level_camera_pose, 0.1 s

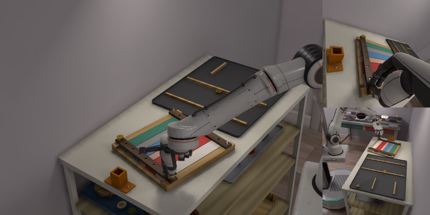R -14 1066 1217, -2 100 3, -11 -3 99, 6, tips 18 57 173, 34 82 177, 9 88 177, -14 61 79, -31 60 72. Base. Camera 1132, -2 55 83, 100 4 0
R496766554498600503489497599006t500500500i500500500m500500500r500500500l500500500 B500500500

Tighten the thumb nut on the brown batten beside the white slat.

R497768554499600503489497599020t498489502i500504500m500502501r499500500l501500500
